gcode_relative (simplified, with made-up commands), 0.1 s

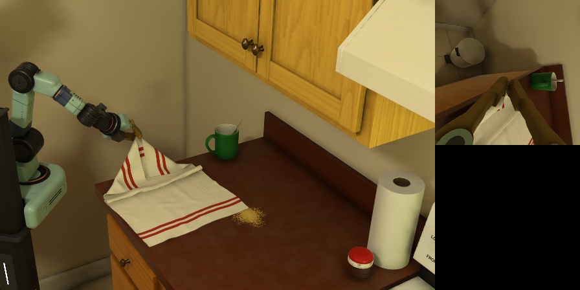R 242 -276 1026, 72 -33 -62, 16 -79 60, 2. Camera -1363 -935 1962, 85 21 -49, 25 -97 2

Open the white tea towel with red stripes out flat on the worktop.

G91 G1 X9.6 Y8.5 Z-13.5 A-1.8 B0.8 C3.8 S5.6
